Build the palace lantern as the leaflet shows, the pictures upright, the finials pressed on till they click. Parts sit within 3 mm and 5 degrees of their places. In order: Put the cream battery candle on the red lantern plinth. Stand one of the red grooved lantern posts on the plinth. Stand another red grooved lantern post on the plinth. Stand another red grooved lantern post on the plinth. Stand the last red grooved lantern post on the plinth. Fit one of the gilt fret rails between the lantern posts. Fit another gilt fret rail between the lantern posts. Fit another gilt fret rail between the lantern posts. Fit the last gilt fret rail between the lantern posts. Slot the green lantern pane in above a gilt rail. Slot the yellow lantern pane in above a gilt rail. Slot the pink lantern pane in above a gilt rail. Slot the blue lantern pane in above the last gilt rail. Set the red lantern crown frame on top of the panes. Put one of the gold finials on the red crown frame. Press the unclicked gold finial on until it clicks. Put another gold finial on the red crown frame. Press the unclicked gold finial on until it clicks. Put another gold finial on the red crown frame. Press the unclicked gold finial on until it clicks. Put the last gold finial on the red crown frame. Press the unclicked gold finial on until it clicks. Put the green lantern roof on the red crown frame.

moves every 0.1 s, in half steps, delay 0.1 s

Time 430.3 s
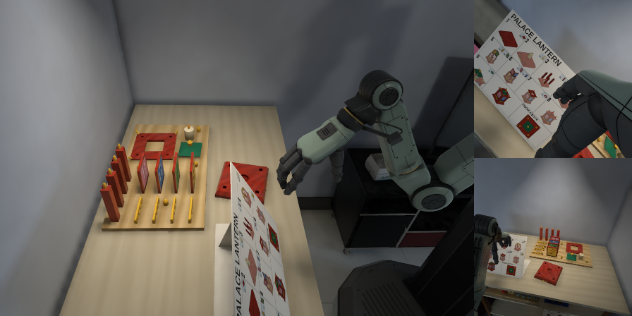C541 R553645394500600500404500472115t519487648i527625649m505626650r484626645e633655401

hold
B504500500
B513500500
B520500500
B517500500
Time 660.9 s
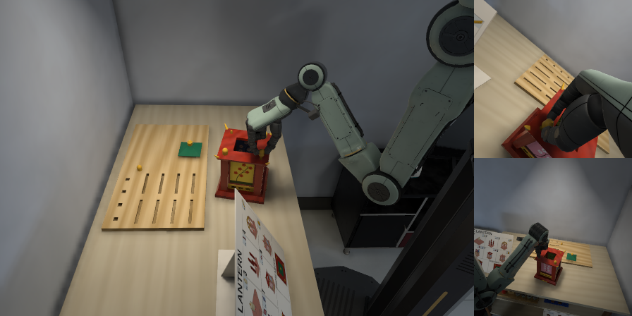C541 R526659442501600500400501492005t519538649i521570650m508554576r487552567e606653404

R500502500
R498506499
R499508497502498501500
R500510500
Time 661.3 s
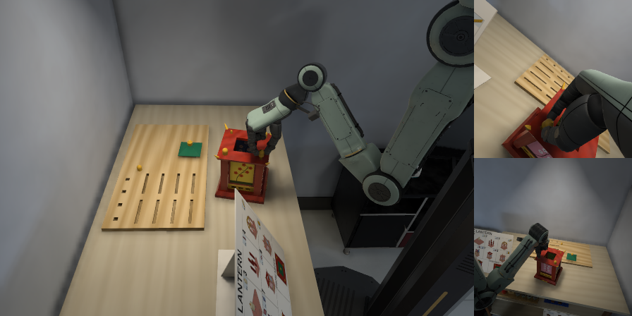C541 R526660442501600500400501491005t519538649i521570650m508554576r487552567e607654404

R502510501
R502512501
R500510500
hold
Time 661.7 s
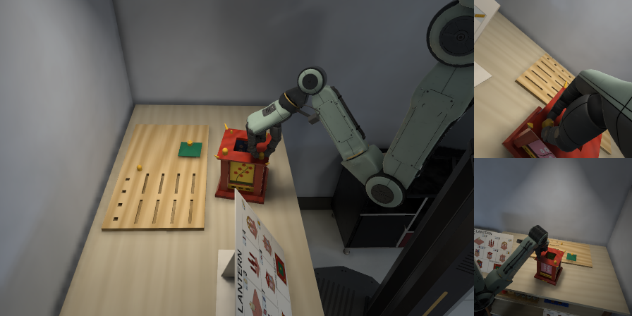C541 R526663442501600500400501491005t519538649i521570650m508554576r487552567e608654402

hold
Rt502509498i501491498
R500500500t501504499i501496499
Rt500499500i500500499
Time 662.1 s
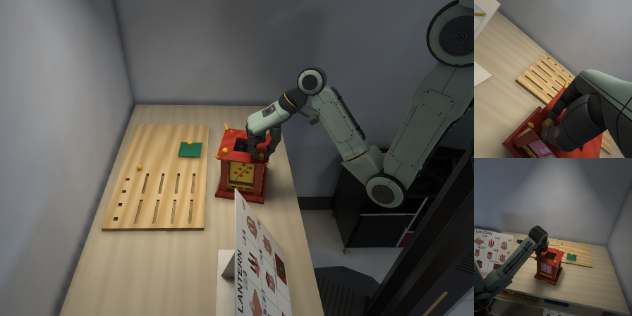C541 R526663442501600500400501491005t520538649i521570651m508554576r487552567e608654402

hold
Rt500499500i500501500
hold
R500500500499500502500t500499500i500502500
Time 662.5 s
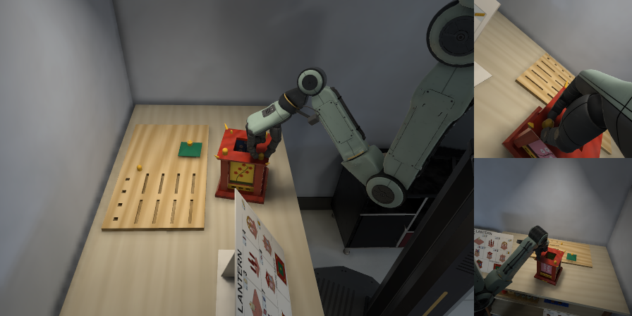C541 R526663442501600500400501491007t519536649i521572650m508554576r487552567e608654402

R504492500500502509500t500495500i499505500m500500502r500499501
R507486499500502516500t500495500i499507500m500499506r500498506
R505490498499500513500t500497500m500499505
Rt501500500m500499508r500499507
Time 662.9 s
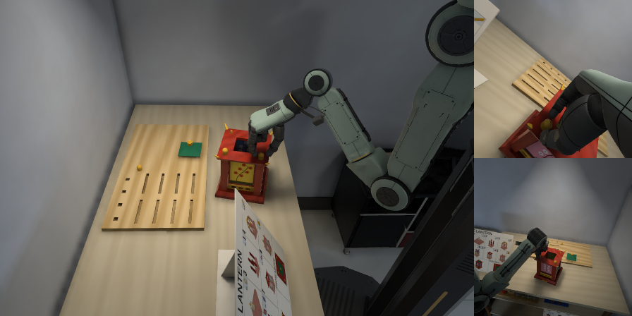C541 R526661442492600500401492492015t519532649i521578650m508553581r487550572e611654399

Rt500501500m499501505r500499506
Rm499501505r500499505
R500500500m500500503r500499503
Rm500500502
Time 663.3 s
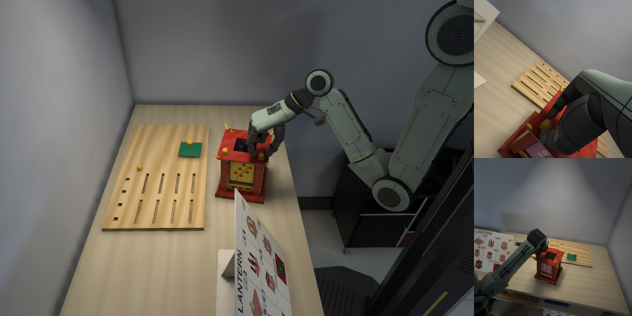C541 R526661442492600500401492492014t519532649i521579650m508553587r487548579e611654399

Rt500504500i500496500m500499503r500500501
Rt500505500i500494500m500500502
Rt500505500i501494500
Rt500504500i501494500
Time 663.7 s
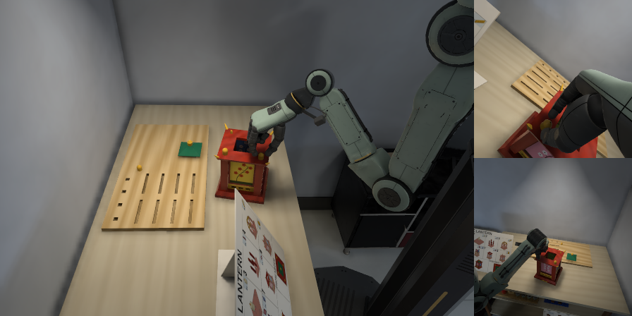C541 R526661442492600500401492492007t520537649i521574650m508553589r487548580e611654399

Rt500504500i501494500
Rt500504500i501494500
Rt500502500i500499500
Rt501506498i501493497m500500499r500500499
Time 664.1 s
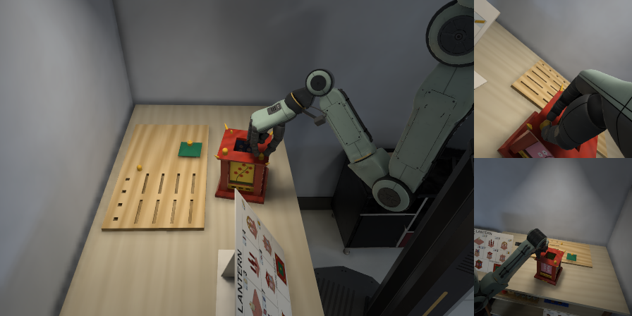C541 R526660442492600500401492492002t520540649i522570651m508553589r487548580e611653399

R500502500m500500497r500500497
R500506500t500507498i501492498m500500496
R500510500m500500496r500500497
R500514500r500501497
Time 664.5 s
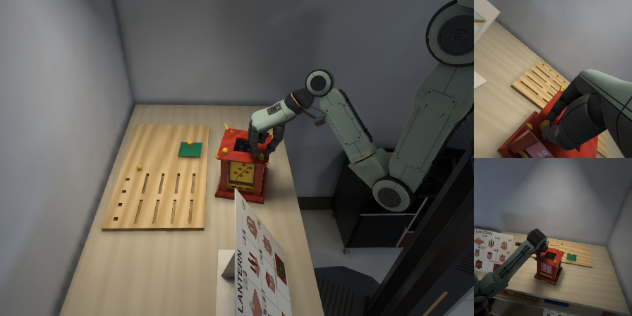C541 R526661442491600500401491492001t519541648i522568650m508553585r487549576e612653399

R500518500
R500520500t501507499m500500499
R500520500
hold
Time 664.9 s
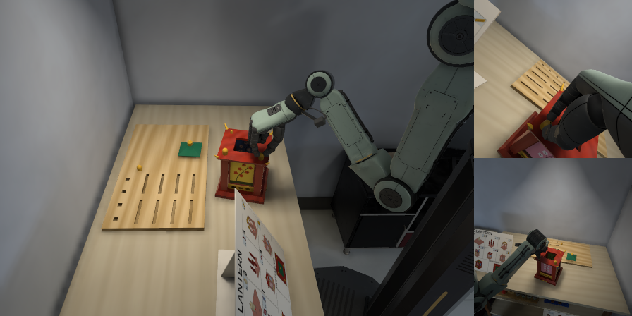C541 R526661442491600500401491492001t519541649i522569651m508553584r487549574e612653399

hold
R500500500t501503499i501496499
R497480501t500499500i500499500
R484460505i500501500
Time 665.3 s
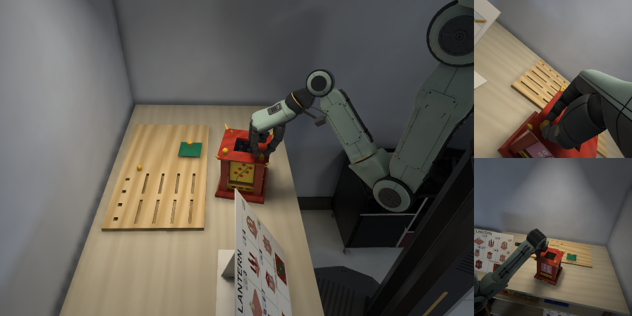C541 R526659442492600500401492492000t519542648i522568650m508553584r487549574e611654400

R466448508503500499500t500498500
R436462517505500498500t500495500i499507500m500500503r500499503
R409482523508500498500t500492500i498509499m500499504r500499504
R397498525508500498500t500490500i498511499m500499504r500499504
